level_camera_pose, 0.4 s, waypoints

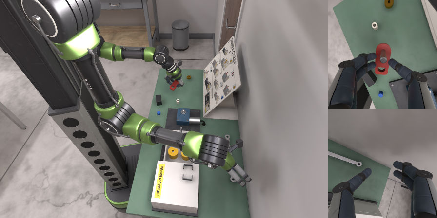R 211 705 275, 59 78 -22, 28 -45 -85, 48, tips 0 -33 145, 12 32 147, -12 32 147. L 1 799 865, 1 95 31, 81 17 -56, 26, tips 0 22 144, 12 -21 146, -12 -21 146. Base. Camera 901, -6 76 64, 100 8 0
R553676319559578478528455415048t500500500i500500500m500500500 L500700466501595531581517444026t500500500i500500500m500500500 B500500500

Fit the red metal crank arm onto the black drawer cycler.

R553676319559578478528455415049 L501699459524578558532550420011t500478491i500517493m500518493
